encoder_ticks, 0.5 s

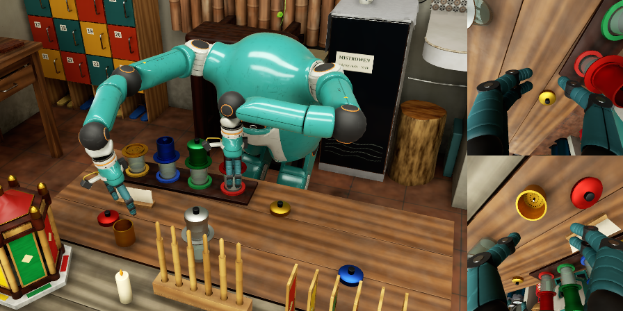R joints 118 41 -89 45 114 -93 146, 636 -147 876, -18 10 -98, -46 -89 -1, 76, tips 0 -47 145, 12 45 146, -12 46 146. L joints 112 57 -69 116 -83 92 -64, 436 87 904, 0 -1 -100, -85 -53 0, 38, tips 0 28 146, 12 -27 146, -12 -27 147. Torso joints 385. Base. Camera 1443 648 1723, -74 -41 -54, -47 88 -2
3388,2510,1041,2555,3340,995,3705,76,0,-47,145,12,45,146,-12,46,146,3320,2699,1260,3363,1108,3094,1316,38,0,28,146,12,-27,146,-12,-27,147,385,0,0,2048

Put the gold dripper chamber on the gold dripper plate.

3387,2487,1007,2598,3242,1114,3787,76,0,-48,145,12,46,146,-12,46,146,3262,2767,1245,3380,1069,3060,1408,38,0,29,146,12,-27,146,-12,-27,147,385,0,0,2048
